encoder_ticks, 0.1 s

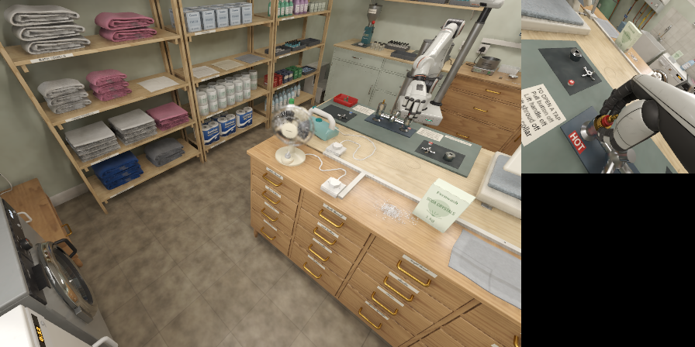R joints 19 -3 118 17 39 -52, 574 -102 983, 0 1 -100, 100 8 0, 25, tips 20 43 176, 35 89 178, 9 90 178, -14 60 80, -31 60 73. Torso joints 436. Base. Camera 2167 -426 1662, -69 -29 -66, -40 91 2
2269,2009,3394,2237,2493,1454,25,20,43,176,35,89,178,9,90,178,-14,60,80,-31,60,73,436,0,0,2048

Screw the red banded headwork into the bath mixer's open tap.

2233,1987,3417,2104,2433,1712,10,24,65,169,32,78,174,8,80,174,-14,62,79,-31,59,73,436,0,0,2048
